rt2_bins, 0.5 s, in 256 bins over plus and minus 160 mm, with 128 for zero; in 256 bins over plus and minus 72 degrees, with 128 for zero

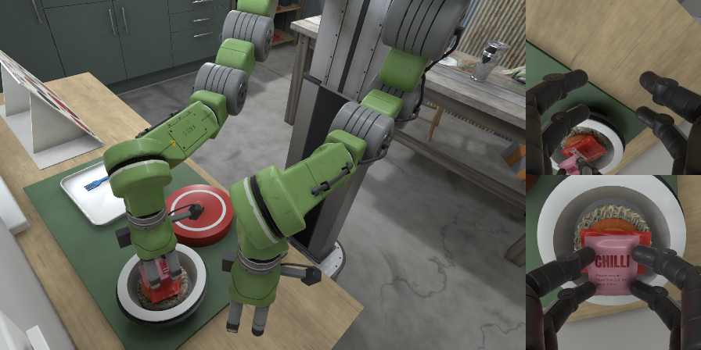R 599 80 126, 1 1 -100, 23 97 1, 30, tips 18 -22 146, 18 24 146, -18 23 146, -18 -25 146. L 537 264 169, 0 -1 -100, 81 59 -1, 44, tips 18 30 147, 18 -30 147, -18 -30 146, -18 30 146. Base. Camera 732 413 691, -57 -47 -68, -70 70 11

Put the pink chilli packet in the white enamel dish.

0 127 113 131 128 128 129 224 128 128 128 128 128 128 128 128 128 128 128 128 128 128 128 128 128 128 165 128 128 128 128 128 128 128 128 128 128 128 128 128 128 128
